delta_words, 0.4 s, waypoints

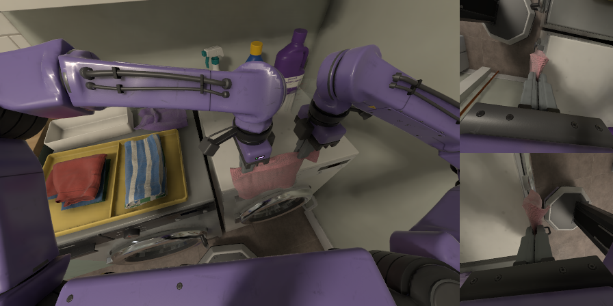R 191 356 253, 0 100 -1, 28 -1 -96, 6. L 41 356 210, 0 100 0, -28 0 96, 6. Base. Head -5 55. Camera 561, 0 82 57, 100 0 0

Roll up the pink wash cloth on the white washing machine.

R left 14 down 12 away 53 tipaway 0 close 1 L left 16 down 13 away 52 tipaway 0 open 1 B500500500
